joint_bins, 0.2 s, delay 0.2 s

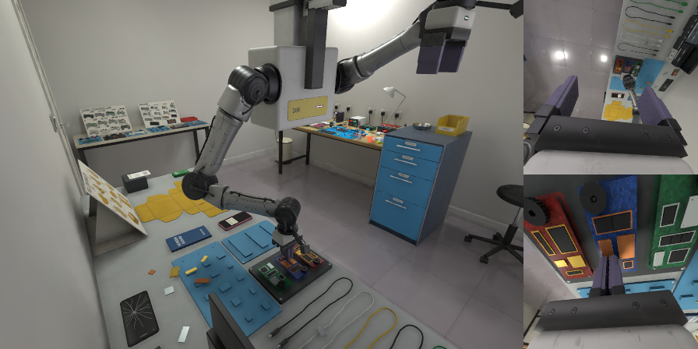R joints -17 30 -26 117 18 -87 33, 242 -234 842, -1 1 -100, 2 -100 -1, 2. L joints 117 6 -92 76 116 -97 71, 508 -52 1435, 0 0 -100, 0 -100 0, 94. Torso joints 528. Base. Camera 752 -704 1449, -74 54 -40, 59 80 -2

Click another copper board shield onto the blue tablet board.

128 128 128 125 128 130 127 16 128 128 128 128 128 128 128 255 128 128 128 128
